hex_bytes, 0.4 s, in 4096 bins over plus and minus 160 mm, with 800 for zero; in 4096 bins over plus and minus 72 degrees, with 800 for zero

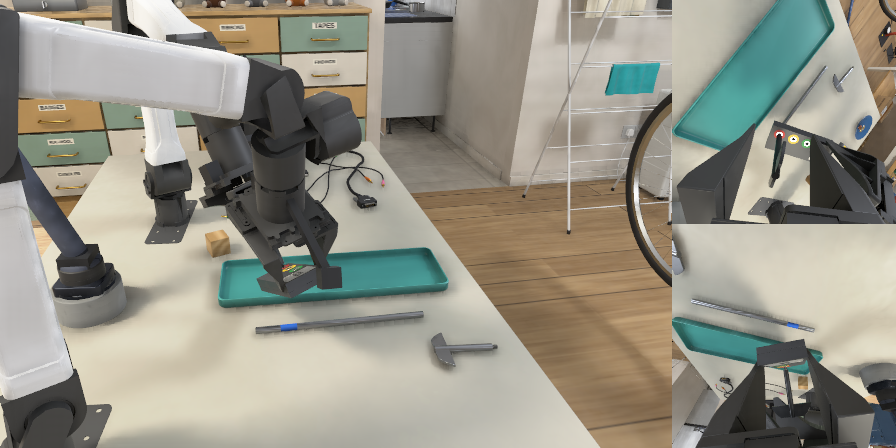R -47 358 556, -6 92 39, -83 17 -53, 54. L -73 336 689, 39 88 -27, 55 -46 -70, 71. Camera 477, 0 46 89, 100 0 0

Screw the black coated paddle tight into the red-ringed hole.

8008008008008008006B177D6B18037F47FB39A007
